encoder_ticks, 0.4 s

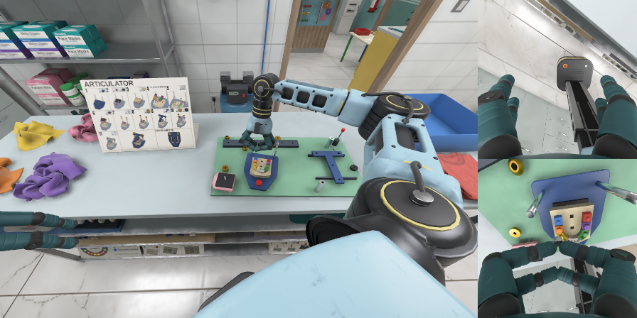R joints 78 70 -81 99 -80 91 -10, 436 -324 124, -16 20 -97, -79 -62 0, 2, tips 19 -8 109, 19 10 109, -19 6 107, -19 -5 108. L joints 125 65 -100 128 -65 98 -27, 350 216 275, 0 0 -100, 0 -100 0, 112, tips 19 66 131, 19 -66 131, -19 -66 131, -19 66 131. Torso joints 738. Base. Head -33 50. Camera 117 -43 574, 54 -35 -76, -55 -84 0
2939,2850,1129,3169,1143,3088,1929,2,19,-8,109,19,10,109,-19,6,107,-19,-5,108,3466,2787,907,3501,1303,3162,1743,112,19,66,131,19,-66,131,-19,-66,131,-19,66,131,738,0,0,2048,1670,2614

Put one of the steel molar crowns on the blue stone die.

2888,2839,1106,3170,1109,3042,1846,0,19,-4,105,19,1,102,-19,0,103,-19,1,103,3466,2787,907,3502,1303,3161,1743,112,19,66,131,19,-66,131,-19,-66,131,-19,66,131,738,0,0,2048,1670,2614
